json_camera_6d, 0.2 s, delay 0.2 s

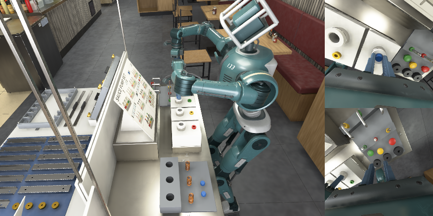R 98 -290 1432, 6 79 61, 35 -59 73, 27. L 98 -73 1297, 6 79 61, -23 -59 78, 21. Base. Camera 913, -6 -79 -61
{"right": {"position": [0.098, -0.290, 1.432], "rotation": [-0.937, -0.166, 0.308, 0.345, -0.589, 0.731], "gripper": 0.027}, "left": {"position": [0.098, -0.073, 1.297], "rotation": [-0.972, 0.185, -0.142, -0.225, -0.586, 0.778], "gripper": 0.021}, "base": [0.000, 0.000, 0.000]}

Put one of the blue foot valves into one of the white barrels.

{"right": {"position": [0.098, -0.290, 1.432], "rotation": [-0.937, -0.166, 0.308, 0.345, -0.589, 0.731], "gripper": 0.027}, "left": {"position": [0.098, -0.073, 1.297], "rotation": [-0.973, 0.178, -0.147, -0.225, -0.584, 0.780], "gripper": 0.034}, "base": [0.000, 0.000, 0.000]}
